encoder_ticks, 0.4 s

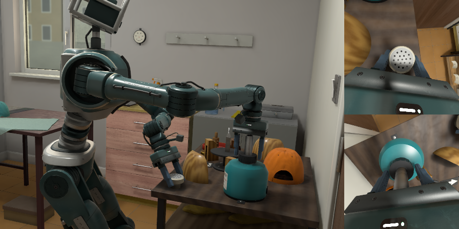R joints 83 27 -81 64 -98 93 -25, 585 -190 947, -1 0 -100, -88 48 1, 70. L joints 52 3 -93 103 -158 77 63, 345 -149 825, 43 -36 -83, -65 -76 0, 59. Torso joints 405. Base. Camera 256 -1330 1284, 5 98 -18, 100 -4 5
2991,2353,1123,2774,933,3101,1763,70,2644,2078,985,3224,254,2929,2761,59,405,0,0,2048

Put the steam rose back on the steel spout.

3035,2353,1137,2776,953,3150,1765,70,2682,2069,1030,3273,305,2995,2753,49,405,0,0,2048
